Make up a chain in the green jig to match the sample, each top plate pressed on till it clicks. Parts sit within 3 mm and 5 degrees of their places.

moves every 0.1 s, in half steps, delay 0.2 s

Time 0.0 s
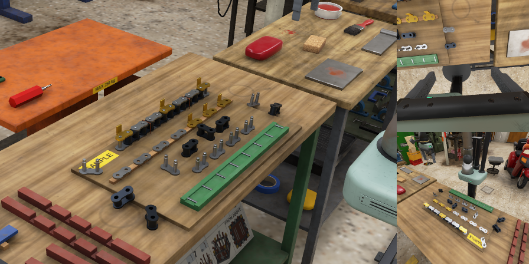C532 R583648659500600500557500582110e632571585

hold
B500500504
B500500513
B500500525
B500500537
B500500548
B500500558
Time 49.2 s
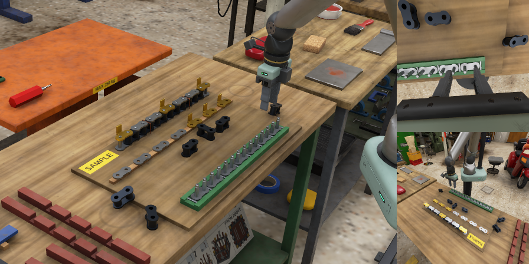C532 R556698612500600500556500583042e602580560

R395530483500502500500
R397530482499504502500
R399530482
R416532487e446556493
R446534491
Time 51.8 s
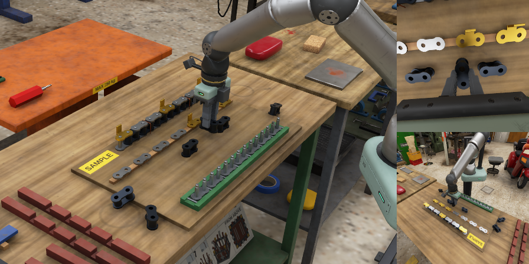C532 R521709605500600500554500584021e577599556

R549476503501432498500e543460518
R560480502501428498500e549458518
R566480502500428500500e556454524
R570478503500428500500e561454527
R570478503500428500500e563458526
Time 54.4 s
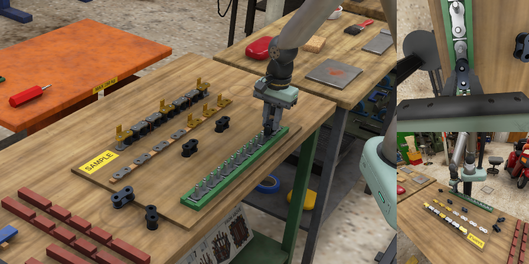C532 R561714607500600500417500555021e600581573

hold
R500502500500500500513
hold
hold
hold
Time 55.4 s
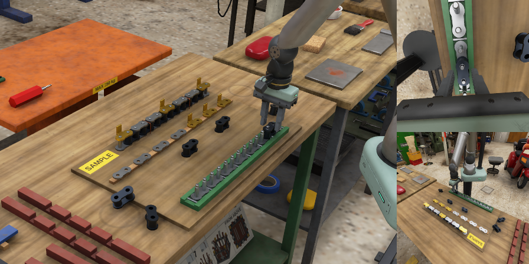C532 R562708608499600500417500556041e604578572

R521490589487496511500
R523516598486496513500
R522522600486496513500
R524520600486496513500
R524520600486496513500
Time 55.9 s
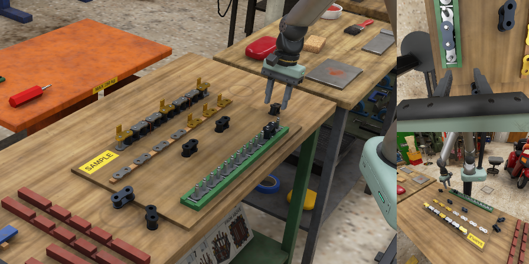C532 R567706629491599489415498553042e607579584

R519524582489496511500
R513528551492496506500
R506524524497498503500e484522529
Re490510507
R500502500
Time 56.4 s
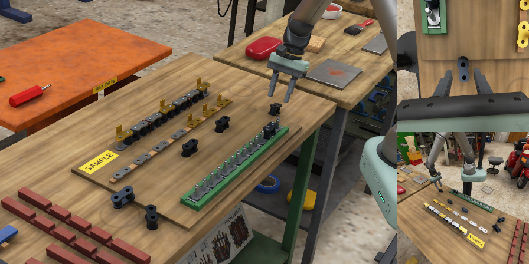C532 R572712649483596478413496550042e603587605

hold
hold
R499514498501500496500
R495526495504500493500
R493532494
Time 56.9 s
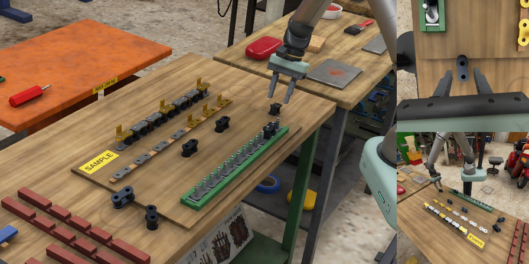C532 R572713650483596478414496550042e601588606

R495528495
R499518498
hold
hold
R500500500500500500460
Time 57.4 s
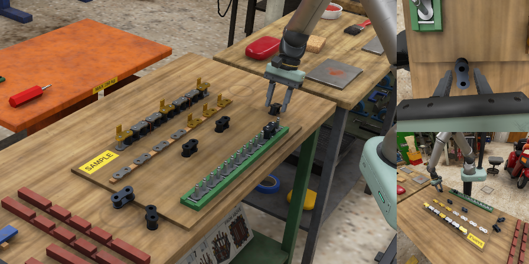C532 R570720648485597480413497550042e598592608

R500500500500500500460
R500500500500500500460
hold
R500496500
R499478498
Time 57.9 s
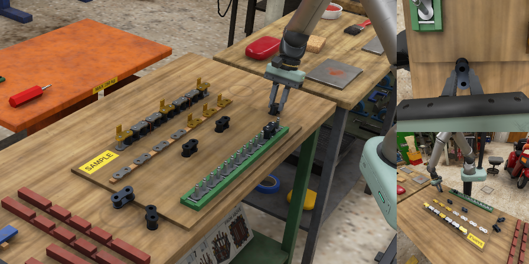C532 R571720648485597480413497550021e598592608

R498458493
R491436475501500498500
R484424452503502497500
R477436427508504494500
R473456411511504491500
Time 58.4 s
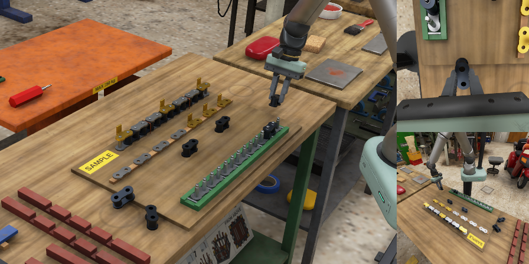C532 R569709644486597480414498550021e601587602

R469470404511502491500
R467472403510502493500
R469472404510504493500
R469474402508504492500
R469478402511504491500e515490446
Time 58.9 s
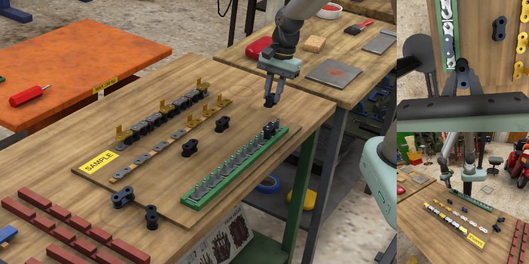C532 R561698620493599491415499553021e610577581

R471486409513504489500e504496449
R475510427e487504465
R483534450502502499500
R491546473
R496542486
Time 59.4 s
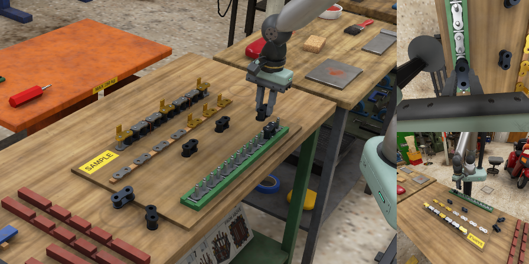C532 R553696596500600500417500555021e613575568

R499526498
hold
hold
hold
R501508502
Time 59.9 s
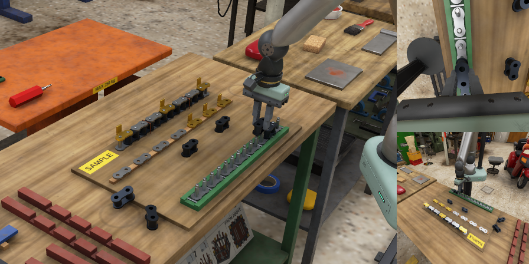C532 R552704593500600500417500556021e606577566

R502518501
R500528500
R500534500
R500538500
R500536500
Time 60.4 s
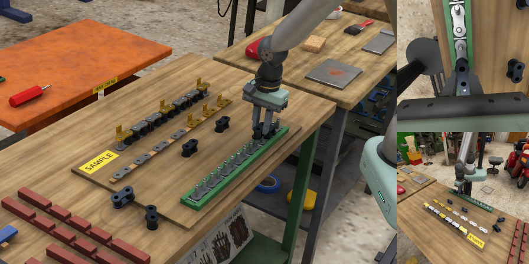C532 R552710594500600500417500556021e602579567

R500520500
R500506500
hold
hold
R500502500498500499513
hold
